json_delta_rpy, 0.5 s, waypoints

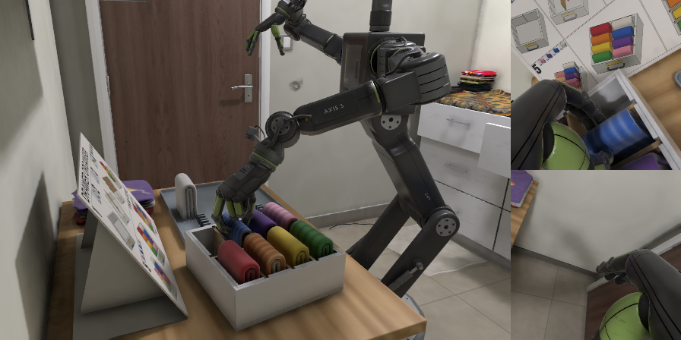R 363 -187 425, 0 0 -100, 100 0 0, 96, tips 15 -12 123, 21 106 124, 4 106 125, -13 107 122, -28 104 102. L 494 548 107, 0 0 -100, -90 -43 0, 27, tips 14 -26 124, 23 -68 125, 6 -68 125, -10 -43 56, -22 -42 51. Base. Camera 507 1311 488, -7 -94 -32, -100 7 0

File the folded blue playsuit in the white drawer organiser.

{"right": {"position": {"x": 0.3, "y": 0.1, "z": -0.2}, "rotation": {"roll": 0.1, "pitch": 0.0, "yaw": 0.0}}, "left": {"position": {"x": 0.2, "y": 0.2, "z": -0.6}, "grip": 0.31, "thumb": {"thumb_x": -0.1, "thumb_y": 2.6, "thumb_z": 0.2}, "index": {"index_x": 0.2, "index_y": -2.5, "index_z": 0.0}, "middle": {"middle_x": 0.1, "middle_y": -2.0, "middle_z": 0.1}, "ring": {"ring_x": -0.1, "ring_y": 0.2, "ring_z": 0.1}, "little": {"little_x": 0.5, "little_y": 0.4, "little_z": 0.4}}}
